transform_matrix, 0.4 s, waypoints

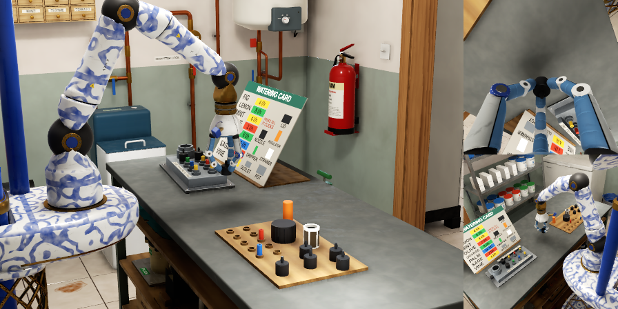R 477 -18 119, 0 0 -100, -34 94 0, 22, tips 0 -17 146, 17 10 146, -18 10 147. Base. Camera -233 -1672 620, 39 89 -25, 91 -41 -2
matrix: -0.940 -0.340 0.000 0.477 -0.340 0.940 0.002 -0.018 0.000 0.002 -1.000 0.119; gripper: 0.022; thumb: 0.000 -0.017 0.146; index: 0.017 0.010 0.146; middle: -0.018 0.010 0.147
base: 0.000 0.000 0.000

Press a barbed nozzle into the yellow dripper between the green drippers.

matrix: -0.921 -0.390 -0.004 0.501 -0.390 0.921 0.008 0.132 0.001 0.009 -1.000 0.116; gripper: 0.008; thumb: 0.000 -0.002 0.138; index: -0.003 -0.002 0.133; middle: 0.005 -0.001 0.133
